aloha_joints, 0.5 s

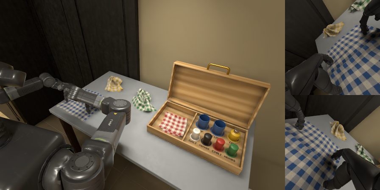R joints 79 -4 -90 73 39 -87 90, 530 111 14, 1 0 -100, 98 -18 1, 80, tips 15 0 124, 23 93 126, 6 96 125, -9 41 63, -21 40 56. L joints 67 54 -68 83 72 -51 5, 586 311 14, 1 0 -100, -93 37 -1, 83, tips 15 1 124, 24 -97 125, 6 -96 125, -10 -40 66, -22 -39 60. Torso joints 278. Base. Camera -118 -426 724, 75 24 -62, 29 -96 -1
[1.169, 0.950, -1.192, 1.454, 1.253, -0.890, 0.096, 0.86, 0.015, 0.001, 0.124, 0.024, -0.097, 0.125, 0.006, -0.096, 0.125, -0.010, -0.040, 0.066, -0.022, -0.039, 0.060, 1.379, -0.077, -1.566, 1.279, 0.675, -1.512, 1.579, 0.83, 0.015, 0.000, 0.124, 0.023, 0.093, 0.126, 0.006, 0.096, 0.125, -0.009, 0.041, 0.063, -0.021, 0.040, 0.056, 0.278, 0.000, 0.000, 0.000]

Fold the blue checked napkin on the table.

[1.168, 0.947, -1.194, 1.449, 1.256, -0.893, 0.093, 0.88, 0.015, 0.002, 0.124, 0.024, -0.097, 0.125, 0.006, -0.096, 0.126, -0.010, -0.040, 0.066, -0.021, -0.039, 0.060, 1.375, -0.078, -1.566, 1.273, 0.679, -1.507, 1.576, 0.77, 0.015, 0.002, 0.125, 0.023, 0.091, 0.125, 0.006, 0.093, 0.126, -0.010, 0.041, 0.065, -0.021, 0.039, 0.059, 0.278, 0.000, 0.000, 0.000]
